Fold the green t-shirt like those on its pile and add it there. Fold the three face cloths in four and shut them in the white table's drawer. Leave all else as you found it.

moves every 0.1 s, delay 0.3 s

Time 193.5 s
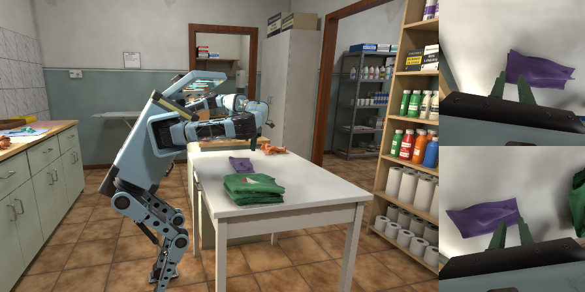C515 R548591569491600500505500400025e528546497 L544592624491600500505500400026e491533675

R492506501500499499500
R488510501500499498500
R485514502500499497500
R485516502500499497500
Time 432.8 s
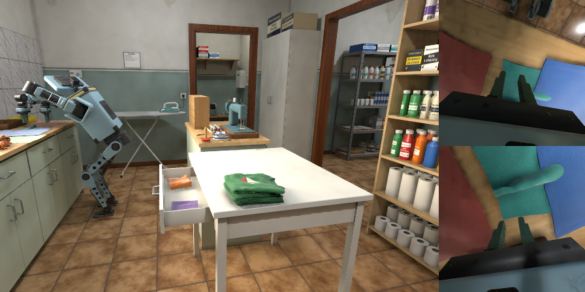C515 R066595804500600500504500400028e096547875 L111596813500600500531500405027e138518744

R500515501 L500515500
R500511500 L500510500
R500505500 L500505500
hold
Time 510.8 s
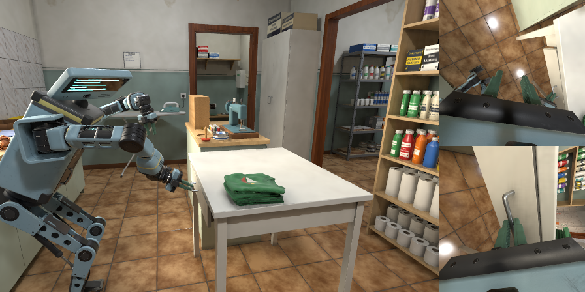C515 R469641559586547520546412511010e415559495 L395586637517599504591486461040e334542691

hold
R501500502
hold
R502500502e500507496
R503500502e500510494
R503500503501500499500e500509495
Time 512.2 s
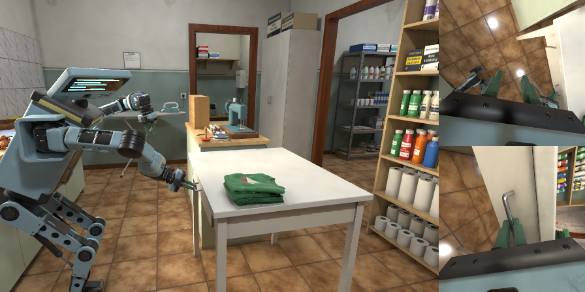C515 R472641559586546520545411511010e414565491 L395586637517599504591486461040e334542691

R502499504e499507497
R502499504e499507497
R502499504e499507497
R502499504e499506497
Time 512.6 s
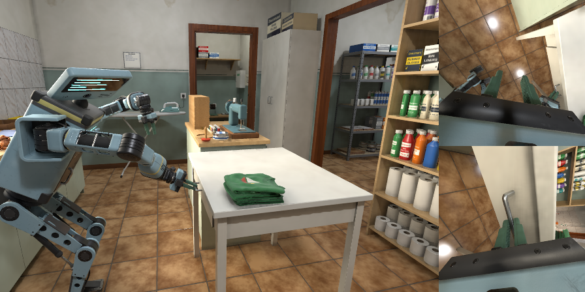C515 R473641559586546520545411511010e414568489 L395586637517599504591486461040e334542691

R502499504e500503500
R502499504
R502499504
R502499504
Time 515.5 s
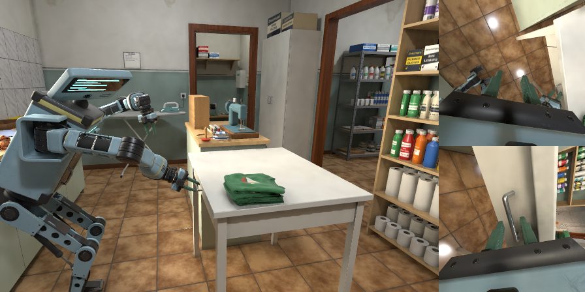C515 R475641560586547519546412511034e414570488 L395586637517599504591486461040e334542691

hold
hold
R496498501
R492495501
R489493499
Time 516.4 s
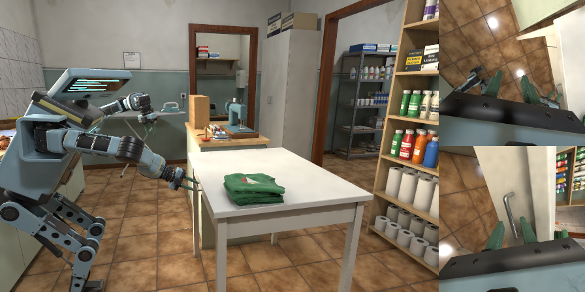C515 R470639559586547520546412510034e414569486 L395586637517599504591486461040e334542691

R492496498499500500500
R496497499e501494502
Re501495503
hold
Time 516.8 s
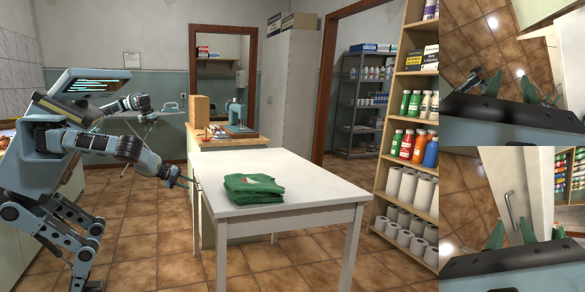C515 R465636558586547520546412511034e414568483 L395586637517599504591486461040e334542691

hold
R494495496501501502536
R487489491503502504500
R480482486504503507500
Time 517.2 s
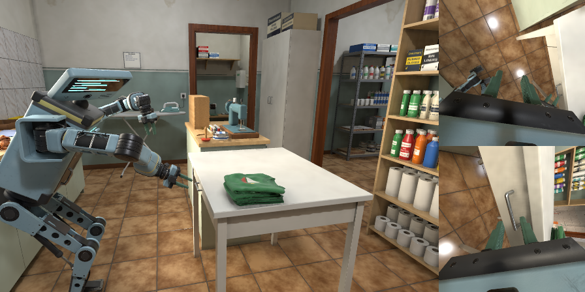C515 R465636558586547520546412511034e414566484 L395586637517599504591486461040e334542691

R475478483505504510500
R476475482506505511500
R478475483506506511500e493480475
R480476484505507511500e493480479
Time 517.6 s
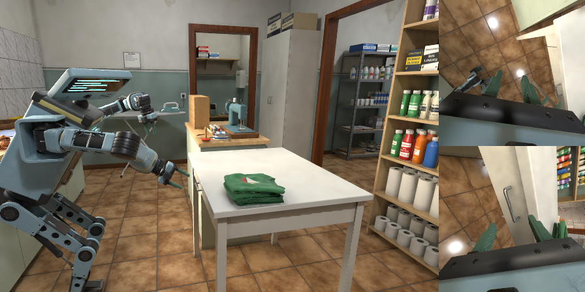C515 R457628553582554519555416504070e413561475 L395586637517599504591486461040e334542691

R481476484505509512500e493479483
R482476484505510513500e492481481
R483475485505510513500
R485475486505510513500
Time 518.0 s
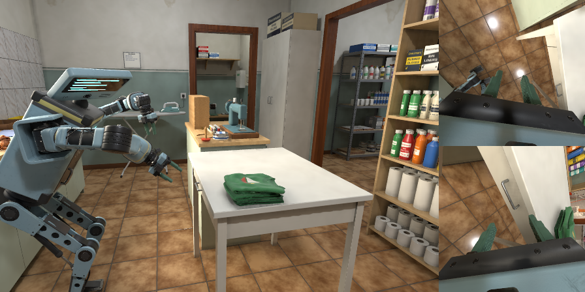C515 R447617545573566516568427490070e409552465 L395586637516599504591486461040e334542691

R485476486505510513500
R487475486505510513500
R489476488505509513500
R492480491504507510500
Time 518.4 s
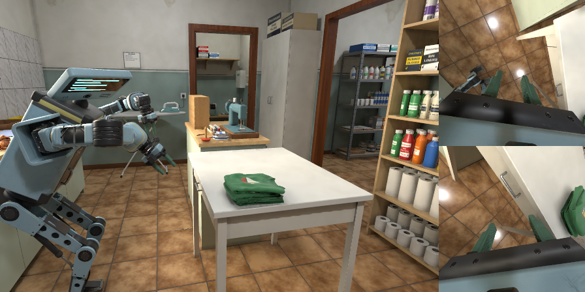C515 R440606539561578512578443474070e405546457 L395586637517599504591486461040e334542691

R495486494503506507500e494490493
R498493497
hold
hold
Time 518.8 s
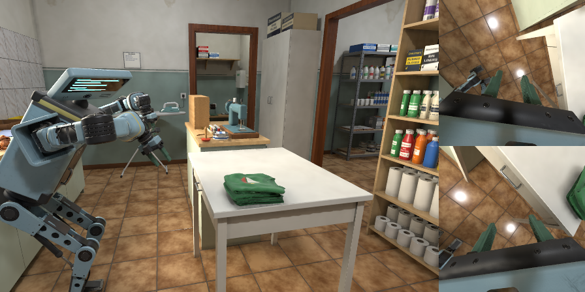C515 R436598535550586511582458461070e402541452 L395586637517599504591486461040e334542691

hold
hold
hold
hold
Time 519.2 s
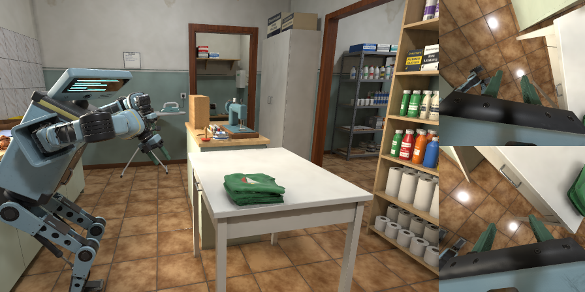C515 R436597535549586511582458460070e401541452 L395586637517599504591486461040e334542691

hold
hold
hold
hold
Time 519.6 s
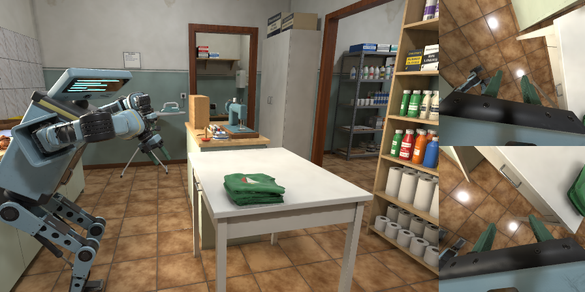C515 R436597535550586511582458460070e401541452 L395586637517599504591486461040e334542691

done
